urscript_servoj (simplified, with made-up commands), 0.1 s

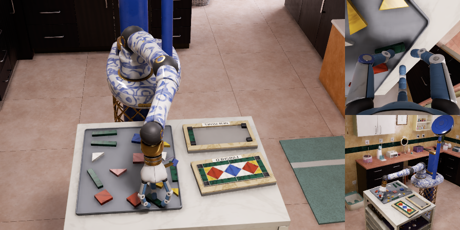R joints -26 80 -66 48 73 65 -24, 758 60 858, 27 2 -96, 96 7 27, 41, tips 0 -28 146, 25 15 147, -25 15 147. Torso joints 546. Base. Camera 1767 33 2001, -79 6 -61, 7 100 1
servoj([-0.4560, 1.4046, -1.1461, 0.8340, 1.2694, 1.1317, -0.4126])
rq_move(181)
set_thumb([0.000, -0.028, 0.146])
set_index([0.025, 0.015, 0.147])
set_middle([-0.025, 0.015, 0.147])
set_torso([0.546])
set_base([0.000, 0.000, 0.0000])

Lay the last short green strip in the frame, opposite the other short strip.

servoj([-0.5500, 1.3579, -1.1319, 1.0057, 1.2742, 1.0900, -0.4770])
rq_move(179)
set_thumb([0.000, -0.029, 0.147])
set_index([0.025, 0.014, 0.147])
set_base([0.000, 0.000, 0.0006])
